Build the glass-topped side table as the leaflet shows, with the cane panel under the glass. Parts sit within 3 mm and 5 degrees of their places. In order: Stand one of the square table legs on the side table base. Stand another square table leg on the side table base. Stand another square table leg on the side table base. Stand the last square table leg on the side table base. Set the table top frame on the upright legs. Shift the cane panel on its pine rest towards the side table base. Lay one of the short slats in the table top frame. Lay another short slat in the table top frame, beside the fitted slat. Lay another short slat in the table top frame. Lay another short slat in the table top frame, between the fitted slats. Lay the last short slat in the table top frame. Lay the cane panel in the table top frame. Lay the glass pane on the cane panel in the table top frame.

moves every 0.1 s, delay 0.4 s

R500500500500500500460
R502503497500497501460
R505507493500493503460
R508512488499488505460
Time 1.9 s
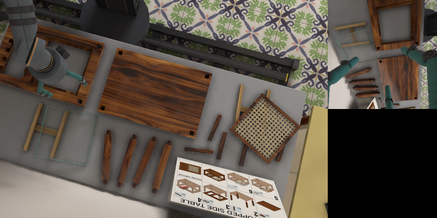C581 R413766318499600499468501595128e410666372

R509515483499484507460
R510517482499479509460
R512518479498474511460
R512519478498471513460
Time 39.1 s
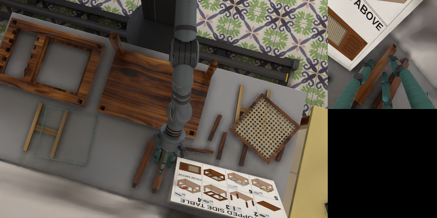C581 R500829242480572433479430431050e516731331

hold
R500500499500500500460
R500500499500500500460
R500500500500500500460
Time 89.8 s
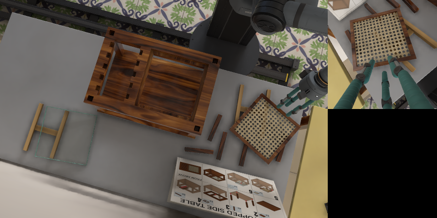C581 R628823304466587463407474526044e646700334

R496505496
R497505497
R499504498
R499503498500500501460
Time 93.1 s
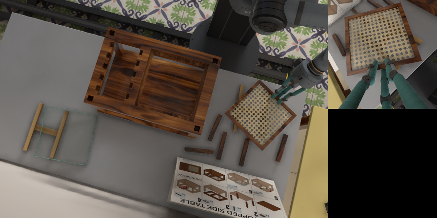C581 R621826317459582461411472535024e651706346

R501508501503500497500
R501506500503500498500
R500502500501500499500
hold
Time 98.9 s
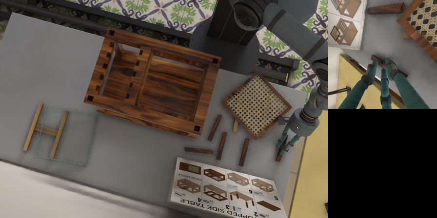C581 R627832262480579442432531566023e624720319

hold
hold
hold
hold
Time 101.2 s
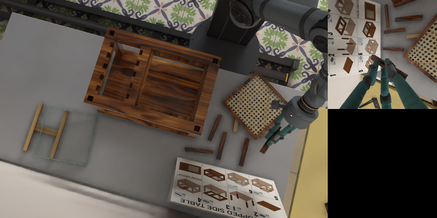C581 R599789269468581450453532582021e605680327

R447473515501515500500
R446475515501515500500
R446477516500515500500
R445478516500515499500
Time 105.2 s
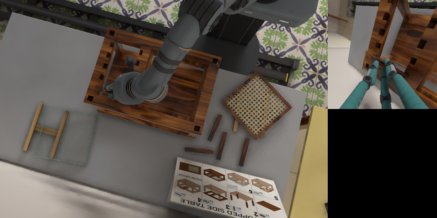C581 R453770309446583514562529573021e522677339

hold
R500500500
hold
hold
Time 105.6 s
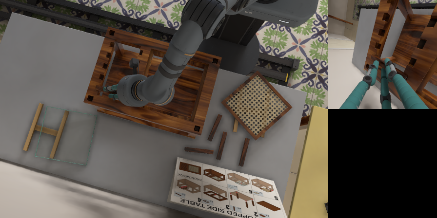C581 R453771309441579516561531573021e524678337

hold
R500500501500500500510
R500500501500500500507
hold
hold
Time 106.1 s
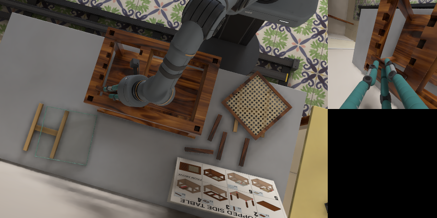C581 R453771309441579516561531573021e524678336

hold
R501498500
R501494500
R501485500
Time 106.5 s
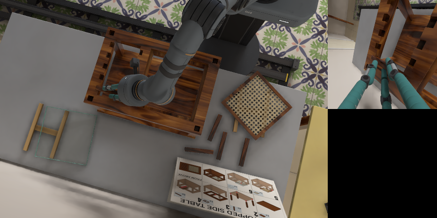C581 R453771309441579516561531573028e524678337

R502475499
R508471499
R516470498
R531472494e522484508
R546476490500500500507
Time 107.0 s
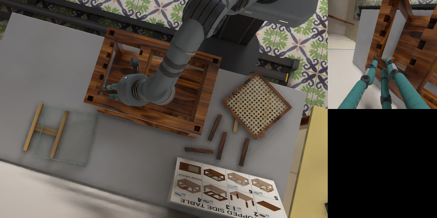C581 R453768309441579516561531573028e525676338

R555482489
R559489487
R560496486
R560501486
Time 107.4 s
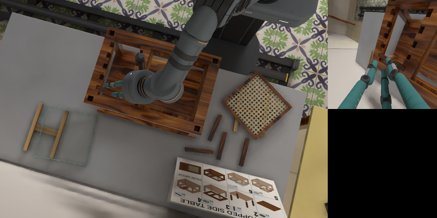C581 R459757308440579515561532573028e532670341

R560505485
R560509485
R559513485
R557516486501499500500
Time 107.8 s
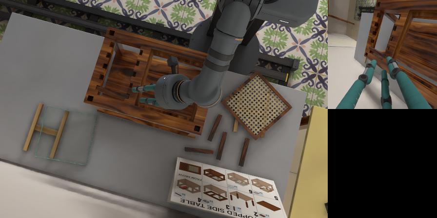C581 R486750302440579515560532573035e546664341

R555518485500494500500
R555520484500488499500
R553522484500481499500
R551524483500476499500
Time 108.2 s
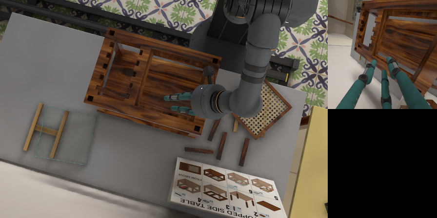C581 R512753296440578515560532573035e560664335

R550527483500472499500e525504502
R550530482500469499500e524508501
R549532482500467499500e523510501
R548534481500466499500
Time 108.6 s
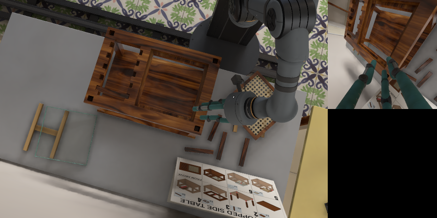C581 R536762290438578505546532583035e573665330

R547537481500465499500
R546539481500465499500
R543541482500467499500
R540543482500469499500
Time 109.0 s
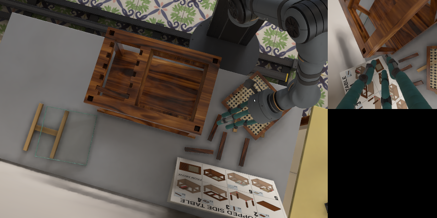C581 R558775282442578477505532595035e585669330

R534544482500472499500
R527542483500476499500
R518537485500481498500
R510530487499487498500
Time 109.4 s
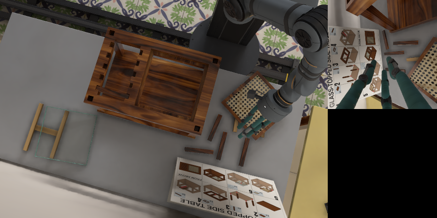C581 R578792275460578452458531585035e594679328

R503517491499493499500
hold
R499499498
R499499499
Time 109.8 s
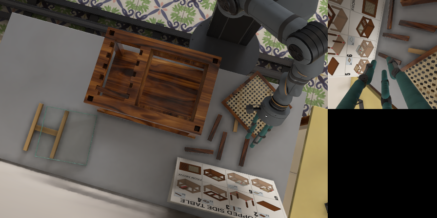C581 R589808269478579442433530568035e595695325

hold
hold
R499499498
hold
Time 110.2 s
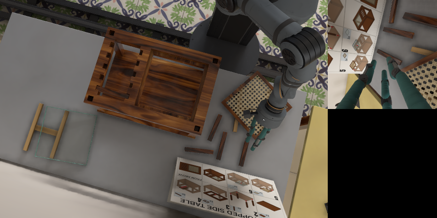C581 R591815267484579440427531561035e593700325

hold
R500500499
hold
hold
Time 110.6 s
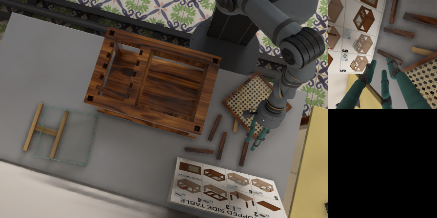C581 R591815266484578440428532561035e593700324

R498510497501500500500
R495520493
R494524490501500500500
R494523490501501500500
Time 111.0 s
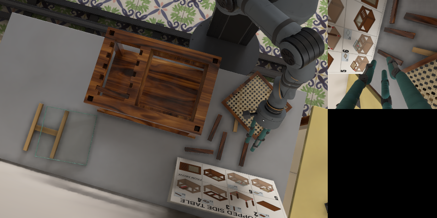C581 R591815266484578440428532561035e593700324

R495520491
R497517491
R497514490
R497512491
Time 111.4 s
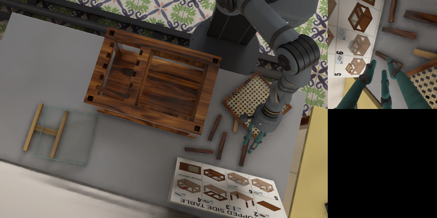C581 R589822263484579441428531562035e592706321

R498509493
R499506496
R500503498
hold
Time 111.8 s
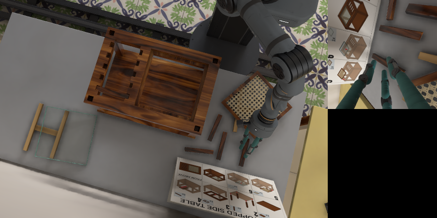C581 R587829259483580442428530563035e591714317

hold
R500501500500500500465
hold
hold
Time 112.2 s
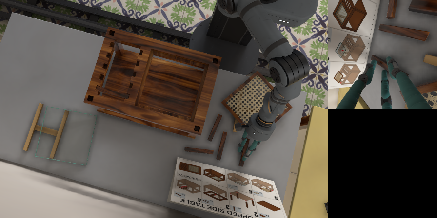C581 R587832257483579442428531562035e590717315

R500500499
hold
hold
hold
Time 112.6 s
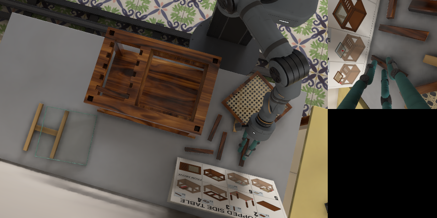C581 R587832257483579442428530562028e590717315

hold
hold
hold
hold
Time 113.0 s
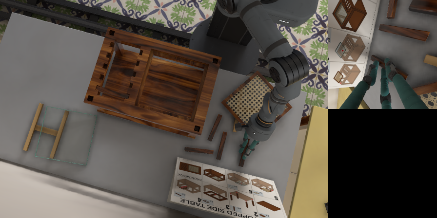C581 R587832257483579442428531562021e590717315

hold
R500501501
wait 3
R500488500
R500476500
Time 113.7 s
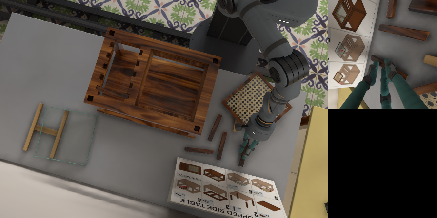C581 R587833257483579442428531562021e590717315

R496467500501502500500
R491462500501505500500
R483455500501508500500
R474449500501511500500
R467449502501513500500
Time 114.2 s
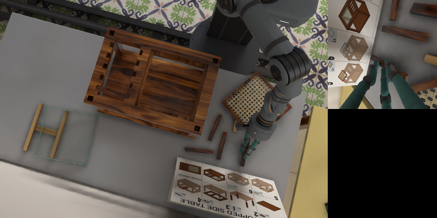C581 R587828257483579442428531562021e590713316

R462450503501513500500
R459453505501514500500
R457455506501515500500
R455456508501516500500
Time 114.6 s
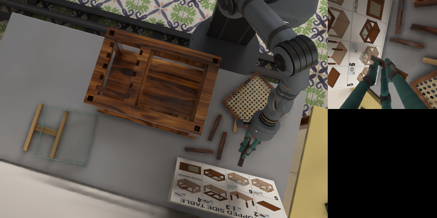C581 R580808257478580445435531570021e586694319

R454458510501517500500
R452461512501518500500
R451462513501518500500
R450464515501518500500
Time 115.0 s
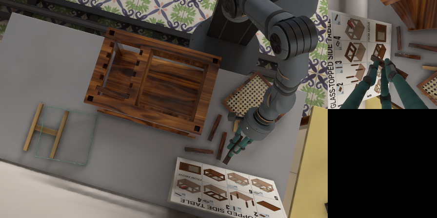C581 R563787259469581451451530582021e577676323

R449466517501518499500
R448469519501518499500
R448472520501518500500
R448475522501517500500
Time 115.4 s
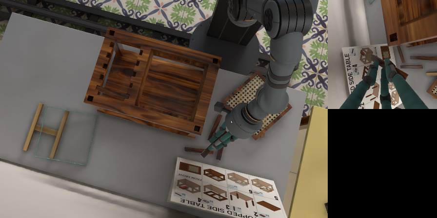C581 R543770263458582461473530592021e569665331

R447478525501517500500
R446481527500517500500
R447485528500517500500
R448489531501517500500
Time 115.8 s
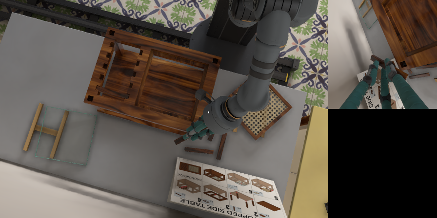C581 R520756271451583474499529596021e562661338

R448493533501516499500
R449498535501515500500
R450503537501515500500
R454510539501514500500
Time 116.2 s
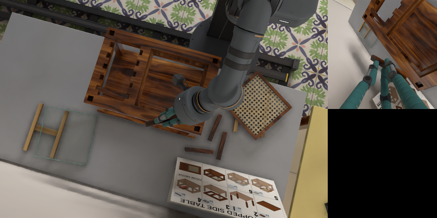C581 R500748281448584486521528594021e553661342

R457517540500513500500
R463524539500512500500
R470530537501511500500
R480531529501508500500
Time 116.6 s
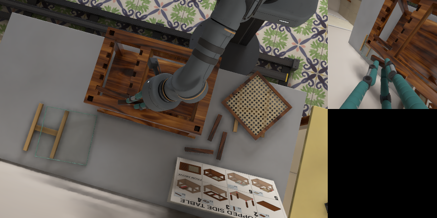C581 R477746295447585501543526586021e542663343

R490528520500505500500
R498516510500503500500
hold
R501500500
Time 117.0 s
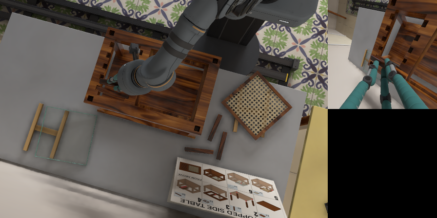C581 R458757314450586513561525575021e530667345

hold
hold
R502504498499500500500
R503508497498500500500
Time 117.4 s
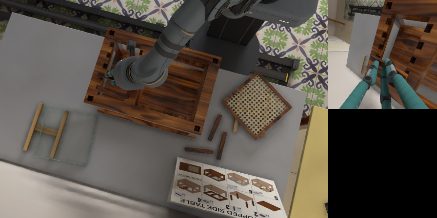C581 R455764320451586516565524572021e526669345

R502509498
R501507499
R500506500
R500505500
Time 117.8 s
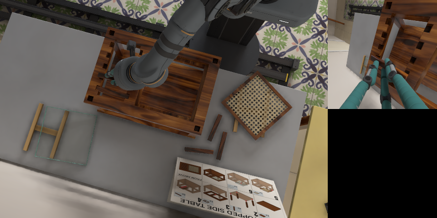C581 R456765320451586515565525572021e526670345

R498504500500500501500
R497502501
R498502501500500502500
R499502500501500503500
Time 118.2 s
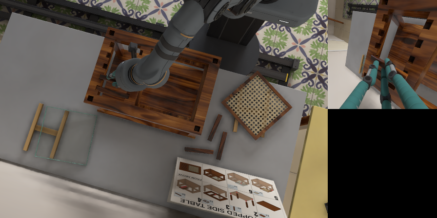C581 R456768319451586514565526571021e525670344

R500502500501500504500
R500503500501500504500
R500503500502500503500
R500504500502500503500
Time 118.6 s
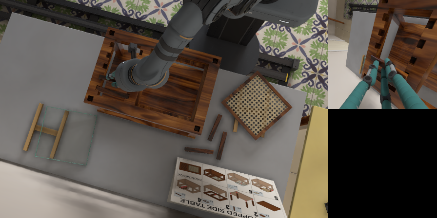C581 R455770319449585514565527571021e525671343

R501505499501500504500
R501505499500500503500
hold
hold
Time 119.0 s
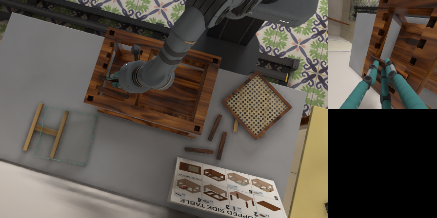C581 R456771319445582516563529572021e526672341

hold
R500500500500500501510
R500500500500500501508
hold
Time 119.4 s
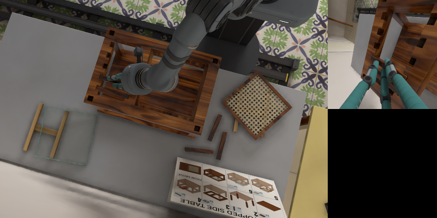C581 R456773319441579517562531572021e526673339

hold
R500494500
R501484500
R504477495502498499500
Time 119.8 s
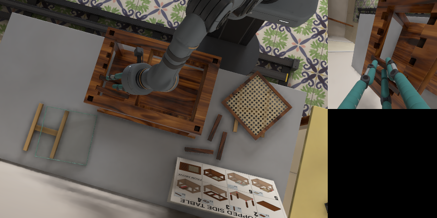C581 R456773319441579517562531572029e526673339

R510476486504495499500
R518480473506492499500
R527486461510487498500
R533491455513483498506
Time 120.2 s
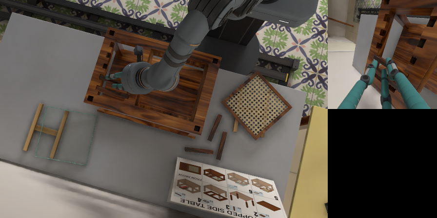C581 R456768319441579516561531573029e528671340

R537495454514481498500
R539500456515480497500
R540504457516478497500
R541508459516476497500
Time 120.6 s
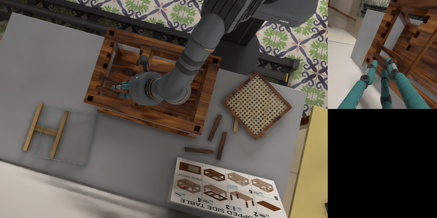C581 R465760306440579516549520585029e535669337

R542510461517476497500
R543514462518475496500
R544518464518474496500
R544521467518474496500
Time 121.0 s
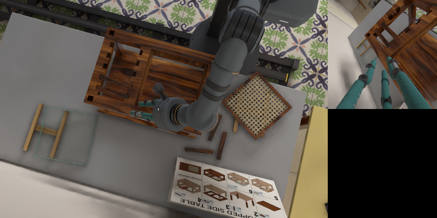C581 R483761287438577515520497598035e546673325

R544524470518474497500
R544528472518474497500
R545531475518475496500
R544533479517476496500
